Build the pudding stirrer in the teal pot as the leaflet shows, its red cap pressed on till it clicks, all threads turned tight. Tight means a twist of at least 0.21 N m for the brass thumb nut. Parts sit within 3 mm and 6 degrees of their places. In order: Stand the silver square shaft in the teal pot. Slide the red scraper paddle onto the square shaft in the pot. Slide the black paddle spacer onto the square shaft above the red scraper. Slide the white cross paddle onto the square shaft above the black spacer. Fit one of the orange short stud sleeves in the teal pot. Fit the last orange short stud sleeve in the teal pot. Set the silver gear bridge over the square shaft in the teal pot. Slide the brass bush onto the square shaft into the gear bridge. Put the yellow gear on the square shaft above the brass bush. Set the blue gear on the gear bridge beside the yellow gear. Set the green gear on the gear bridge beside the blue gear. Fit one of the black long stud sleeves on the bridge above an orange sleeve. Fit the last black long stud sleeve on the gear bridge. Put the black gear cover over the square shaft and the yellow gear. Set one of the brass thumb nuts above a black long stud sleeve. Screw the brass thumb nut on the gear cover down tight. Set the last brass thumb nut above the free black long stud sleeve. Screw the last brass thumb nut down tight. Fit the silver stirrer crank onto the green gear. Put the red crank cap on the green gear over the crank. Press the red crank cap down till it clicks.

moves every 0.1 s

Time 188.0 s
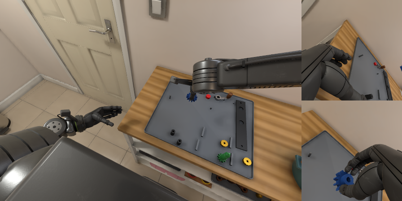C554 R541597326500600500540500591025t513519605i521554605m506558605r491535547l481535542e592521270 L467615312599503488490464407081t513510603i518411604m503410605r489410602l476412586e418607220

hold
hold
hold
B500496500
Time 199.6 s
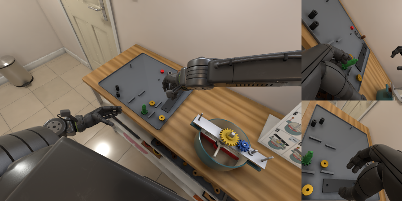C554 R519602330500600500457500590036t512515604i520563605m505564605r492534556l483533550e590527274 L467614312599503488490464407081t513510603i518411604m503410605r489410602l476412586e418607220

R474509503500476500500
R473509502500476500500
R472509502500476500500
R472509503500476501500
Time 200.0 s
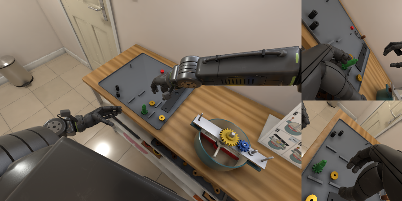C554 R508605331500600500430501572036t512515604i520563605m505564605r492534556l483533550e583532279 L467615312599503488490464407081t513510603i518411604m503410605r489410602l476412586e418607220

R472510503500476501500
R472512503501476501500
R471516503501475500500
R471522502501476500500
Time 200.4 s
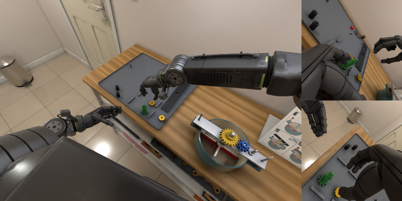C554 R499610333500600500415500552036t512515604i520563605m505564605r492534556l483533550e579539282 L467615312599503488490464407081t513510603i518411604m503410605r489410602l476412586e418607220

R477530502500481500500e483548509 Le499500501
R484535501500487501500e489550503
R493527500e495537500
R498514498501497500500e497520500
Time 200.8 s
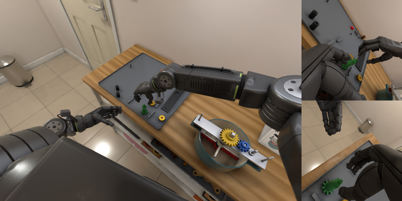C554 R494620333500600499408500539036t512515604i520563605m505564605r492534556l483533550e574555284 L467615311599503488490464407081t513510603i518411604m503410605r489410602l476412586e418607219

R500504498
hold
R500499499
R501500499
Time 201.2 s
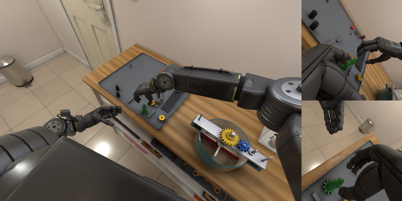C554 R494621333500600500408500538036t512515604i520563605m505564605r492534556l483533550e574556285 L467614312599503488490464407081t513510603i518411604m503410605r489410602l476412586e418607220

R500507500e499509499
R500516501e497521498
R500524501e496532496
R500528499e497534494
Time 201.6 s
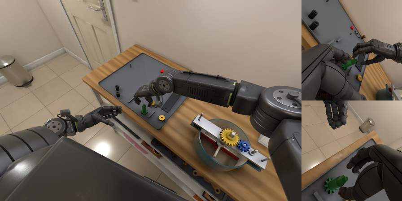C554 R494626334500600500408500538036t512515604i520563605m505564605r492534556l483533550e573562284 L467614312599503488490464407081t513510603i518411604m503410605r489410602l476412586e418607220

R500527499e496533493
R500523498e496529493
R501516498e497522494
R501509499e499515495
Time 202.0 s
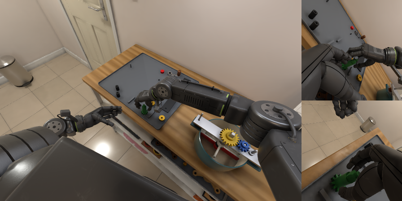C554 R494634334500600500408500538036t512515604i520563605m505564605r492534556l483533550e572573282 L467615311599503488490464407081t513510603i518411604m503410605r489410602l476412586e418607219

hold
hold
hold
Rt500503500i500498500m500498500
Rt500505500i500495500m500495500
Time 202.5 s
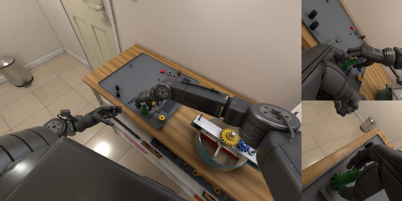C554 R494635334500600500408500538033t513517604i520562605m505563605r492534556l483533550e572574281 L467614312599503488490464407081t513510603i518411604m503410605r489410602l476412586e418607220

hold
Rt500504500i500496500m500495500
Rt500503500i500496500m500495500
Rt500503500i500496500m500495500
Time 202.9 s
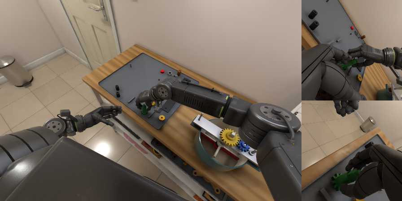C554 R494635334500600500408500538022t513521604i520556605m505556605r492534556l483533550e572574281 L467614312599503488490464407081t513510603i518411604m503410605r489410602l476412586e418607220

Rt500504500i500496500m500495500
Rt500504500i500496500m500495500
Rt500504500i500496500m500495500
Rt500499500i500495500m501500500
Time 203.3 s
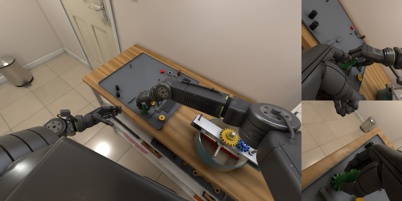C554 R494635334500600500408500538016t513524605i520552605m505551606r492534556l483533550e572574281 L467614312599503488490464407081t513510603i518411604m503410605r489410602l476412586e418607220

Rt500504499i499499499m500499499r500500499
Rt501511497i499497499m500496498r500500498l500500498
Rt501512497r500500497
Ri499496499l500500498
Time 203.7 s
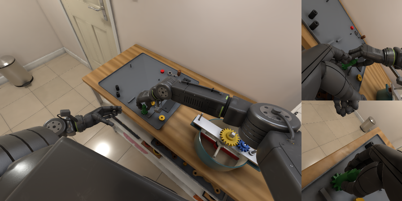C554 R494635334500600500408500538014t513525604i520553605m506552605r492534553l483533548e572574281 L467614312599503488490464407081t513510603i518411604m503410605r489410602l476412586e418607220

R500497498i499494498m499494498r500500498l500500498
R500488498t501510497r500500498e503499499
R501476498r500500498l500500498
R507462498t501511497m500495498r500500498
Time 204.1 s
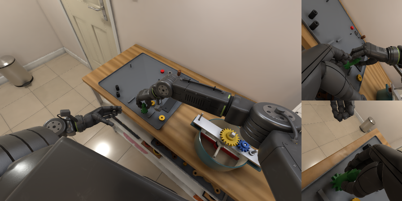C554 R494630334500600500408500538014t513525604i520552605m505551605r492533551l482533546e573574281 L467614311599503488490464407081t513510603i518411604m503410605r489410602l476412586e418607219

R515452496500499501500r500500498l500501498
R527448493500498501500t501512497i499494498r500500498
R537450490500496500500t501514496i499493498m500494498r500501498l500501498
R545453489500495500500
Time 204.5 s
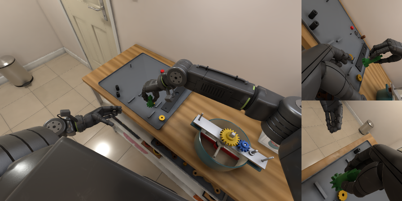C554 R505611331500600500406500535013t513526604i520552605m505551605r492534548l482534544e586564279 L467614311599503488490464407081t513510603i518411604m503410605r489410602l476412586e418607220

R548456489500494500500m500494497e539478484
R549457488500494500500m500493497r499501499l500501499e537480482
R550459488499494500500e535481480
R553463487499493500500e534483478
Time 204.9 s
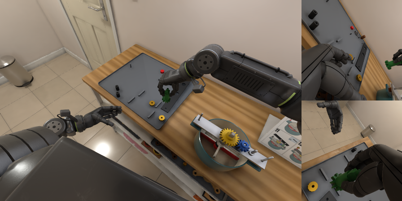C554 R520599328500600501404499529013t513526604i520552605m505550605r491535548l482535543e596559274 L467614312599503488490464407081t513510603i518411604m503410605r489410602l476412586e418607220

R556469487499492500500
R559479486500492500500m500494497r500501499
R561489486500492500500
R557496486499492500500
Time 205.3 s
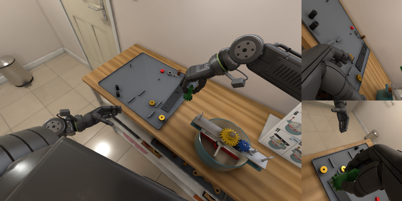C554 R540591324499600501402499520013t513526604i520552605m505551605r491536547l482535543e607556265 L467614312599503488490464407081t513510603i518411604m503410605r489410602l476412586e417607220

R549499488499492500500e520497477
R532500492
hold
hold
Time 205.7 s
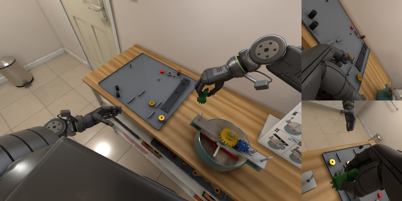C554 R550592322499600500401499515013t513526604i520552605m505551605r491536547l482535543e612556259 L467615312599503488490464407081t513510603i518411604m503410605r489410602l476412586e417607220

R500500499
hold
hold
hold
B498497495
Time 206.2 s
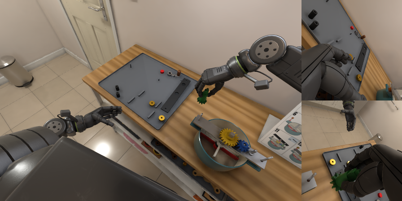C554 R550592322499600500401499515013t513526604i520552605m505551605r491536547l482535543e612556259 L467615312599503488490464407081t513510603i518411604m503410605r489410602l476412586e417607220

Rt500514496i498492498 B493490482
B485481465
B478473449
B474467439
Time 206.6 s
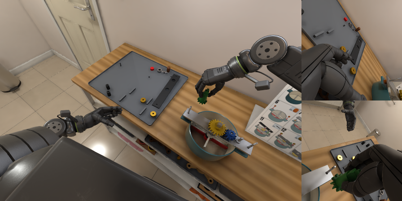C554 R551592321500600500401500515013t512525604i519552606m505551605r491536547l482535543e616556252 L467615311599503488490464407081t513510603i518411604m503410605r489410602l476412586e420606218

B474466436
B476469442
B480475453
B488484470
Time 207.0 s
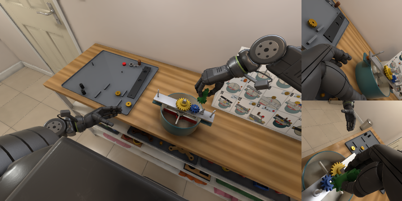C554 R550592322499600500401499515013t512525604i519552606m505551605r491536547l482535543e611556260 L466614312599504488490464407081t513510603i518411604m503410605r489410602l476412586e416607221

hold
hold
hold
hold
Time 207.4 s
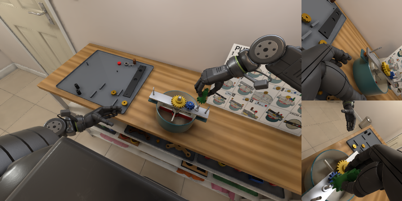C554 R550592322499600500401499515013t512525604i519552606m505551605r491536547l482535543e613556258 L467615312599503488490464407081t513510603i518411604m503410605r489410602l476412586e418607219

hold
hold
hold
hold
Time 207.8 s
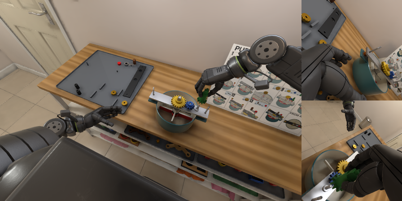C554 R550592322499600500401499515013t512525604i519552606m505551605r491536547l482535543e612556259 L467615312599503488490464407081t513510603i518411604m503410605r489410602l476412586e417607220

hold
hold
hold
R501506498499499500500
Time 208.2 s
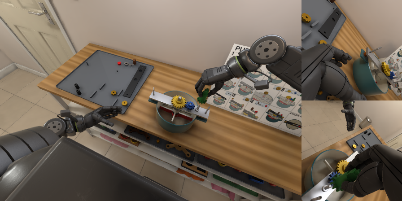C554 R550592322499600500401499515013t512525604i519552606m505551605r491536547l482535543e612556259 L467615312599503488490464407081t513510603i518411604m503410605r489410602l476412586e417607220

R501513498498497501500e498503502
R501519498e498500503
R500519499499498500500e499501501
R500514498e500501500
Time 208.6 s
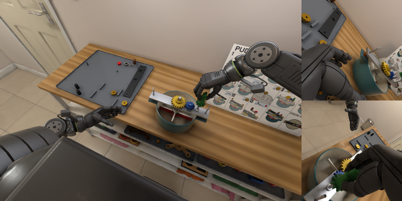C554 R550598322499600498401499512013t512525604i519552606m505551605r491536547l482535543e612557259 L467615312599503488490464407081t513510603i518411604m503410605r489410602l476412586e417607220

R500507498500499500500
hold
hold
Ri499492496m500495498
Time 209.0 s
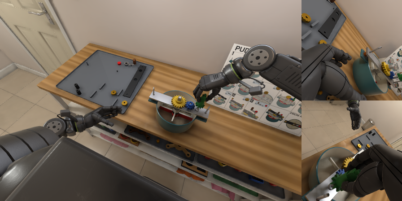C554 R550599321499600498401499511013t512525604i519552606m505551605r491536547l482535543e612557259 L467614312599503488490464407081t513510603i518411604m503410605r489410602l476412586e417607220

hold
hold
hold
R499499499
